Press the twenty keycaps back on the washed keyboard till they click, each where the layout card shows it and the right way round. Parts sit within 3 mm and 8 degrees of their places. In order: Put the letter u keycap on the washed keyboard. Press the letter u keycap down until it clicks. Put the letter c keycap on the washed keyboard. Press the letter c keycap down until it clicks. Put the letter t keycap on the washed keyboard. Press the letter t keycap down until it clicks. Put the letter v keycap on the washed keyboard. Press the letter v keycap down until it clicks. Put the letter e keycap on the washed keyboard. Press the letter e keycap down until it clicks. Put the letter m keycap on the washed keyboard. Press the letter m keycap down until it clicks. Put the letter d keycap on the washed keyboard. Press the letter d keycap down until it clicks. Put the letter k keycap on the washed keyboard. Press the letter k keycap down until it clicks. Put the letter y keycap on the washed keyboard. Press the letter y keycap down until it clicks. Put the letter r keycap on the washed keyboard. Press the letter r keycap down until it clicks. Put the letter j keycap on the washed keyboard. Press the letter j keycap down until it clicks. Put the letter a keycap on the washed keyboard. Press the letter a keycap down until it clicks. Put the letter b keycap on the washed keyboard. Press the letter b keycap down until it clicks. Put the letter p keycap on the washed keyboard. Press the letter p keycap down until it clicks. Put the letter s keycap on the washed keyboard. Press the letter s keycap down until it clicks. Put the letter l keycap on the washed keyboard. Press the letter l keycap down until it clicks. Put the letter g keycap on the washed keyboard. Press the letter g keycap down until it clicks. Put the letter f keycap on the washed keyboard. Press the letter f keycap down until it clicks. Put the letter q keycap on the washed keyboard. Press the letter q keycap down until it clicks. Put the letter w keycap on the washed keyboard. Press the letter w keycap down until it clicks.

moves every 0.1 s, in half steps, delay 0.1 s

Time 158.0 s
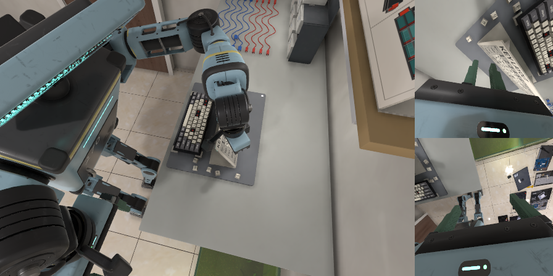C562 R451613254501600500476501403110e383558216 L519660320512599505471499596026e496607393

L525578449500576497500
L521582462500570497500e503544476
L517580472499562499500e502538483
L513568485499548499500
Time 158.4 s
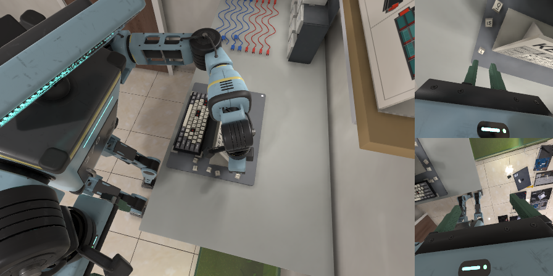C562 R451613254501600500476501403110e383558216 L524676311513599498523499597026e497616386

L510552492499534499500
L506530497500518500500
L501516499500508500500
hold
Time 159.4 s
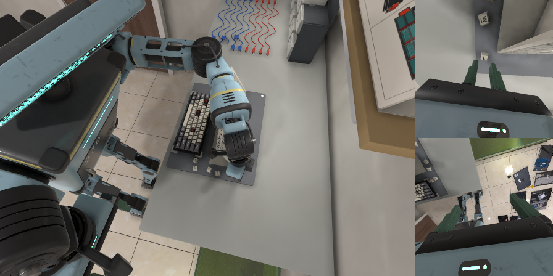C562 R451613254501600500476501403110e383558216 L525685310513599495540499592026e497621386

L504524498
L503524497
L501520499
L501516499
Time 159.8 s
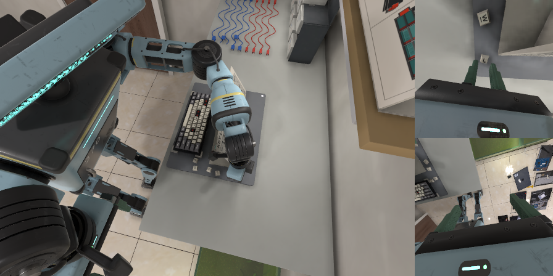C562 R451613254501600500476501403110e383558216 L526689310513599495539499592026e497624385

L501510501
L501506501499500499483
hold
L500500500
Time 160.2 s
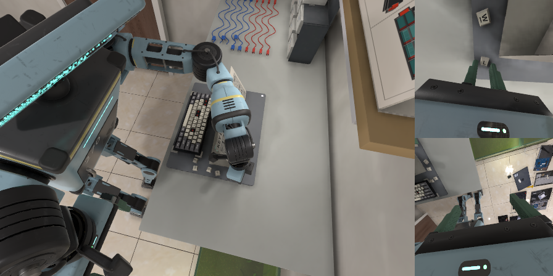C562 R451613254501600500476501403110e383558216 L526691310513599495539500592017e496625385

hold
hold
L497490500
L496480502500498500500
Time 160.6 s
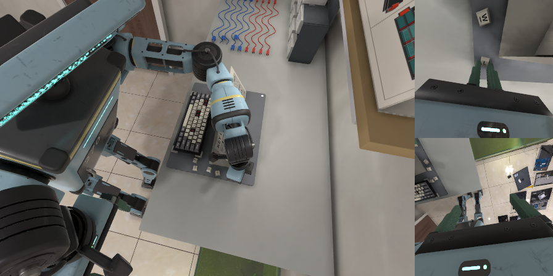C562 R451613254501600500476501403110e383558216 L526691310513599495539500592015e497624386

L496466502499484501500
L493454505499468501500
L489436512501448501500e500460503
L485420516501430501500e499448501
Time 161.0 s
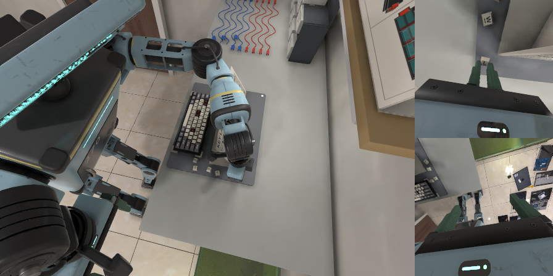C562 R451613254501600500476501403110e383558216 L524683311514599496524501597015e497619386

L480416522500422500500e498450509
L476420527500420500500e496454513
L470428533499422501500e496456516
L466432537499420501500
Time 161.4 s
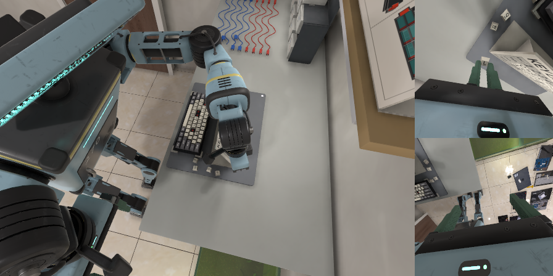C562 R451613254501600500476501403110e383558216 L520665316514599504467501595015e496609389

L462440544501420501500
L458448549501420501500
L452458553500420503500e495470541
L446468559499420501500e491472551
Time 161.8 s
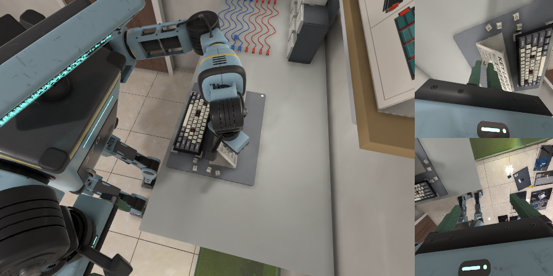C562 R451613254501600500476501403110e383558216 L511653325509599511420501560015e495602396

L444482565500422500500e492482560
L439494567500420503500e490488561
L438512565500422503500
L439526564500422503500
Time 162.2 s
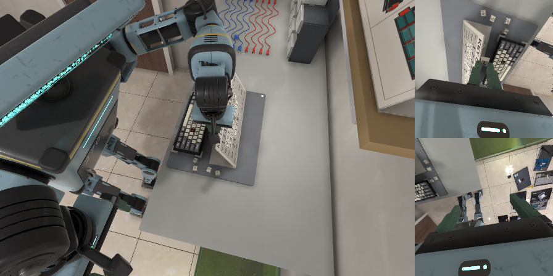C562 R451613254501600500476501403110e383559216 L499650339501599514400501505015e493599410

L441536559499422501500
L445548555499420501500
L451556548499420501500e486518557
L458564540500420503500e488520549
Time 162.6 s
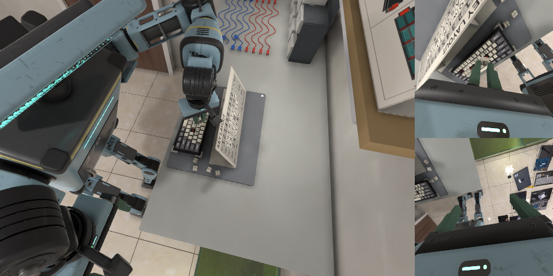C562 R451613254501600500476501403110e383558216 L486658351494599512414501449015e490603423

L465566530499424501500
L471570523499426501500
L482560514500438500500
L490548508500452500500
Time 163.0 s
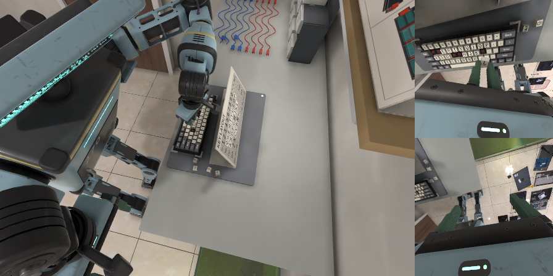C562 R451613254501600500476501403110e383558216 L479672357488599506454500411015e488609430

L496534504500468500500
L499526501500478500500
L500516500500486500500
L500508500500492500500
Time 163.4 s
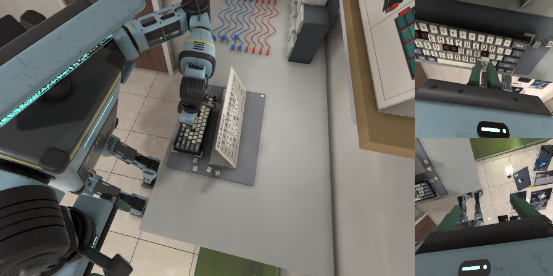C562 R451613254501600500476501403110e383558216 L478679358486599504475500403015e488612432

L500504500
hold
hold
hold
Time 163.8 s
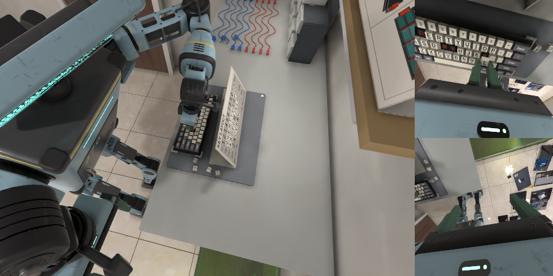C562 R451613254501600500476501403110e383558216 L478680358486599504477500403015e488613432

L500508500
L499514501499500499500
L499518501
L500516500e500502503
L500514500e501500496
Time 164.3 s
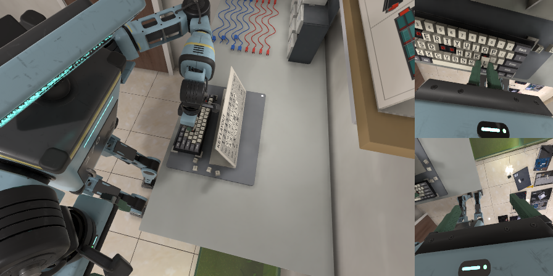C562 R451613254501600500476501403110e383558216 L478683358487599503477500403015e488614432

L500512500
L500508500
L500504500500500500510
L500502500500500500506
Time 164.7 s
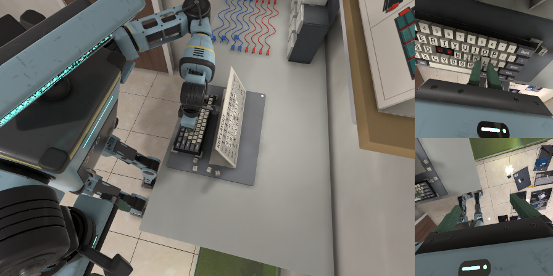C562 R451613254501600500476501403110e383558216 L478685358487599503477500403015e488615432

hold
hold
L500498500
L500492500
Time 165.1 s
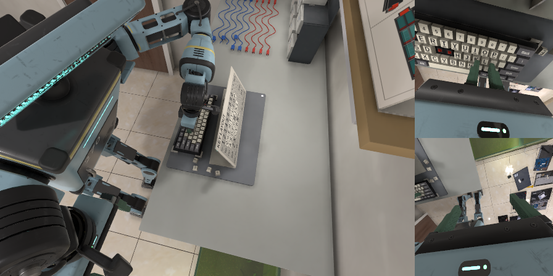C562 R451613254501600500476501403110e383558216 L478685358487599503477500403021e488615432

L500488500
L500490500
hold
hold
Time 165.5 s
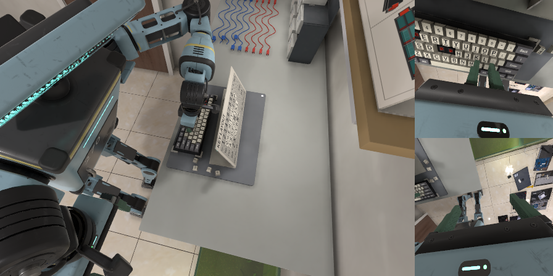C562 R451613254501600500476501403110e383558216 L478683358487599503477500403021e488614432

hold
L500502500500500500479
hold
L500500500
hold
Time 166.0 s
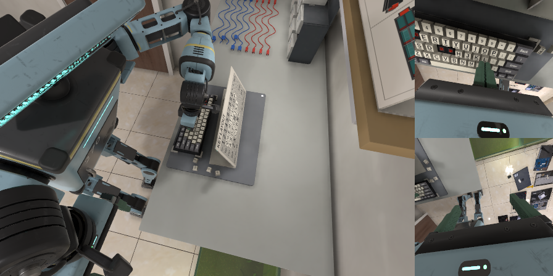C562 R451613254501600500476501403110e383558216 L478684358487599503477500403000e488614432

L500502500
L500510500
L500516500
L500518500
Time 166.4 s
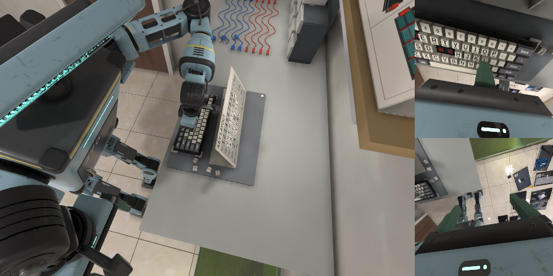C562 R451613254501600500476501403110e383558216 L478685358487599503477500403000e488615432

L500516500
L500520500
L500520500
hold
hold
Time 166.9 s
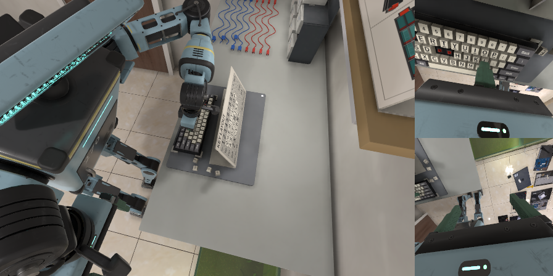C562 R451613254501600500476501403110e383558216 L478685358488599503477500403000e488615432

L500506500
L499492499500504500500
L497480489500518500500
L494476473500536500526
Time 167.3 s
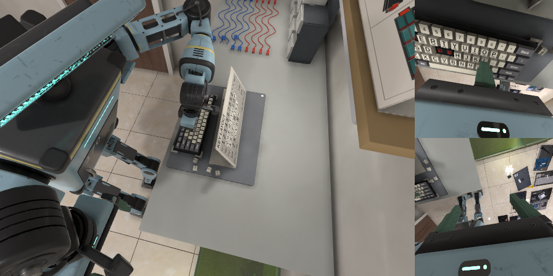C562 R451613254501600500476501403110e383558216 L478684357488599504472500404000e489614431

L491482451500558500500e525484437
L491490430500576500500e531486409
L495496420501586501500e529490397
L499498418501586501500
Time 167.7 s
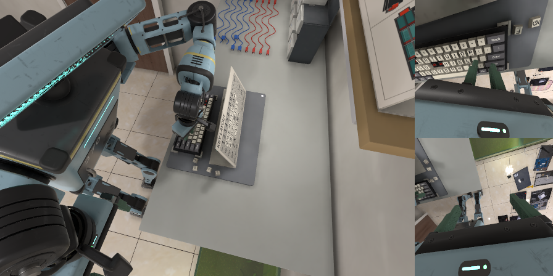C562 R451613254501600500476501403110e383558217 L477681344491599510428500431026e495612413

L503502422500584500500
L509504425500584500500
L519502428500580500500
L527504438501572499500e500498435
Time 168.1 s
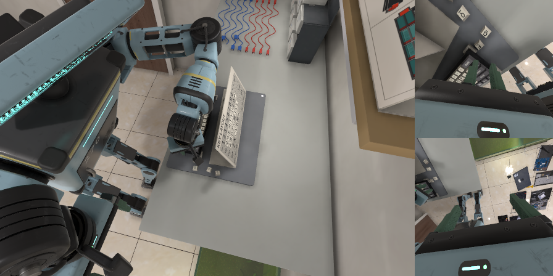C562 R451613254501600500476500403110e383558217 L479681328497599514401499486026e497613394

L529508453499556499500
L525512469499540499500
L516512485500522500500
L507512495
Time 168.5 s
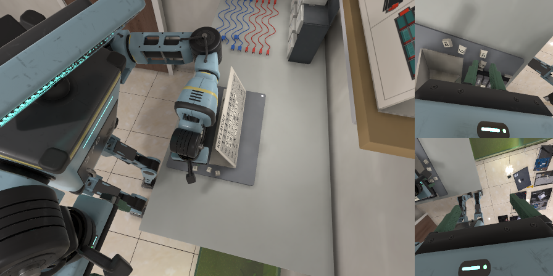C562 R451613254501600500476501403110e383558217 L484684320502599514401499517026e497614387

hold
hold
hold
L501510501499500499500
L501518501
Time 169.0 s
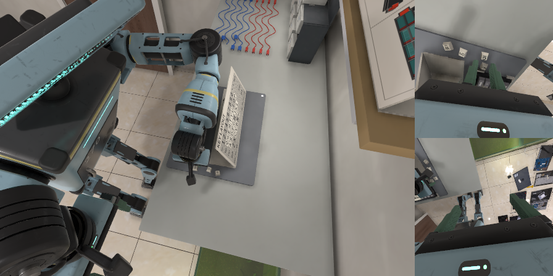C562 R451613254501600500476501403110e383558216 L484684320502599514402500518026e497615387

L500522503
L500522503501498499500
L500520503
L500514503500500500500
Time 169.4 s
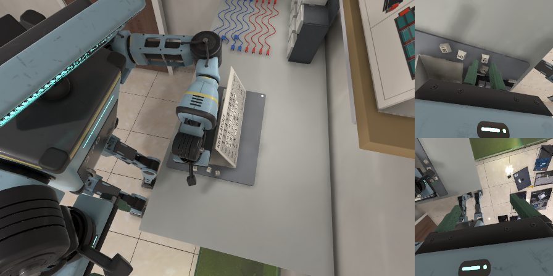C562 R451613254501600500476501403110e383558216 L484689321503599514401500517026e497617387

L501508501
L500504500500500500483
L500502500
hold
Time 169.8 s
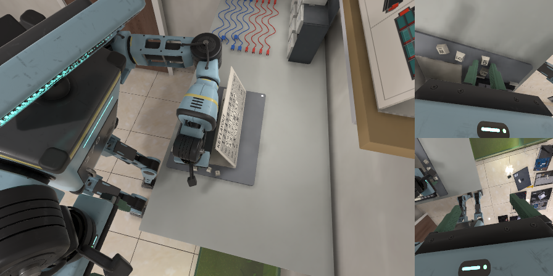C562 R451613254501600500476501403110e383558216 L484691321503599514401500517020e497618387

hold
L500500500
L501492499
L500482497500502500500
L499474499500516500500
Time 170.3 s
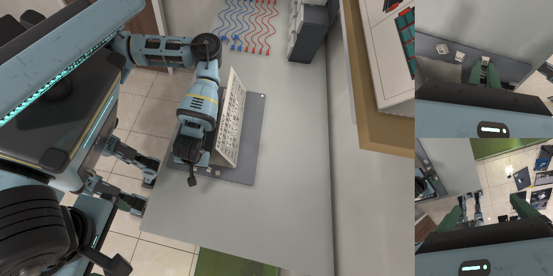C562 R451613254501600500476501403110e383558216 L485690321503599514401500517014e497617387

L496472504500534500500
L494466522500554500500e500470524
L492460541500568500500e499464545
L490462564500574500500e498472568
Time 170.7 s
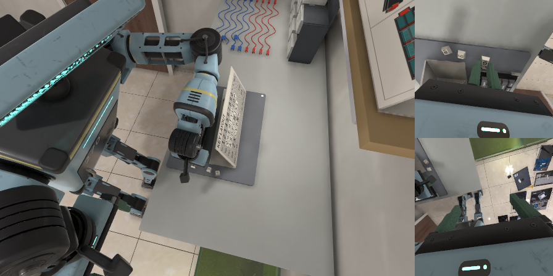C562 R451613254501600500476501403110e383558216 L484683324507599512411501546014e497611392

L490470583501572501500e494478589
L496476594503568500500e488482605
L499484602501566499500e477488617
L505490605500564500500
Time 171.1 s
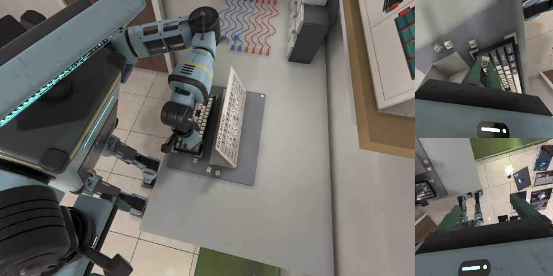C562 R451613254501600500476501403110e383558216 L482676342512599507447501585014e494608414

L509496606501564501500
L515500600503562500500
L517506594503560500500
L515510576501550499500
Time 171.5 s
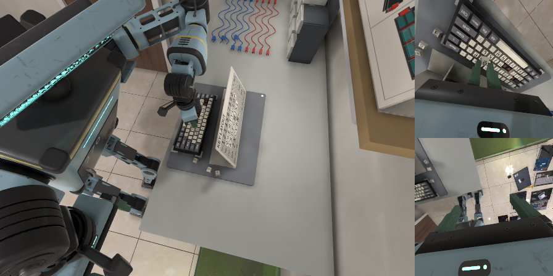C562 R451613254501600500476501403110e383558216 L484676364514599501491501600014e482610442

L513512557501542499500
L512512538503530500500
L507512522501520501500
L505512510500512500500e489500512
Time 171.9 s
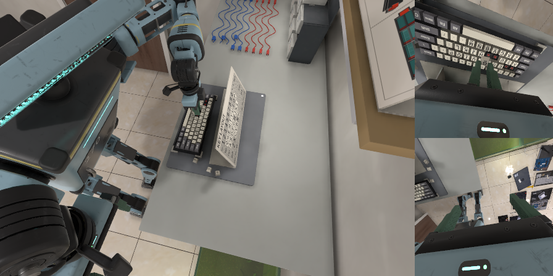C562 R451613254501600500476501403110e383558216 L487678375513599498518500598014e473614453

L502508504
L501504501
L500502500500500500500
hold
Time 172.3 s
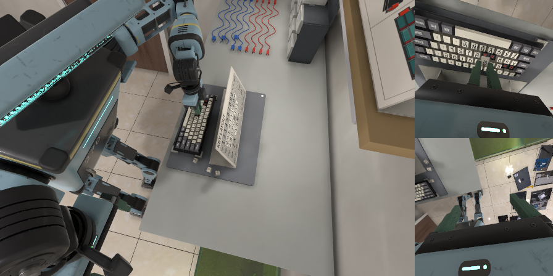C562 R451613254501600500476501403110e383558216 L487680376513599497522500598014e473613453

hold
L500508500
L500514500500502500500
L501518499
L501518499
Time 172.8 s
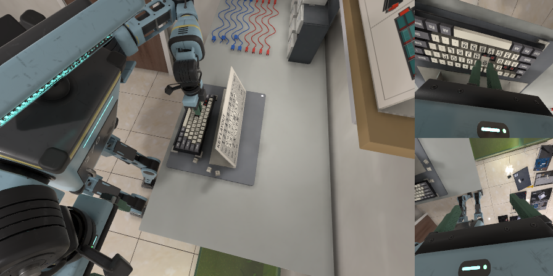C562 R451613254501600500476501403110e383558216 L487682376513599497523500597014e473614453

L500516500
L500510500
L500506500
L500504500500500500510
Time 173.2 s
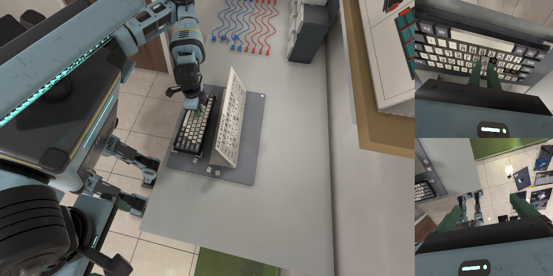C562 R451613254501600500476501403110e383558216 L487685376513599497523500597014e474616453

L500502500500500500507
L500500500
L500492500
L500488500
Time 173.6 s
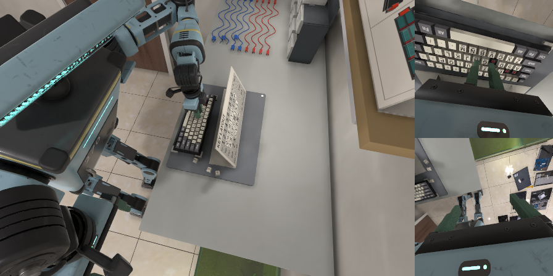C562 R451613254501600500476501403110e383558216 L487685376513599497523500597021e474616453

L500490500
hold
hold
hold
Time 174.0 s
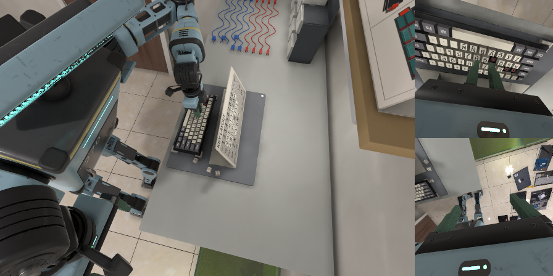C562 R451613254501600500476501403110e383558216 L487683376513599497523500597021e473615453

L500500500500500500479
hold
hold
hold
hold
